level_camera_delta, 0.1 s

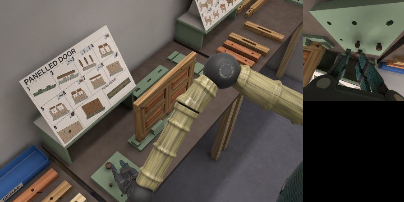R -125 1104 612, -39 57 72, -88 0 -48, 26. Camera 1187, 0 75 66, 100 0 0

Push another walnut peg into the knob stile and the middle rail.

R501505500500500500500
